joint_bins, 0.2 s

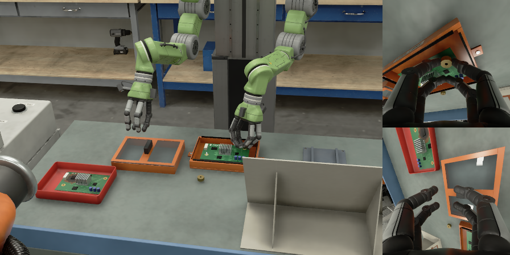R joints 11 -23 54 82 32 -103 -152, 535 -288 137, 46 -10 -88, -88 10 -47, 29, tips 19 -23 147, 18 22 146, -18 22 146, -18 -22 146. L joints -18 -32 55 76 34 -96 -76, 456 54 46, 29 -18 -94, 54 84 0, 16, tips 19 16 146, 18 -16 146, -18 -6 143, -18 6 143. Torso joints 814. Base. Camera 1821 212 917, -84 -20 -50, -21 98 -5

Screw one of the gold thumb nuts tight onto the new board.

128 128 128 128 128 128 128 58 128 128 128 128 128 128 128 128 128 128 128 128 142 140 125 119 164 105 48 3 127 127 128 128 128 128 128 128 128 128 127 128 128 128 128 128
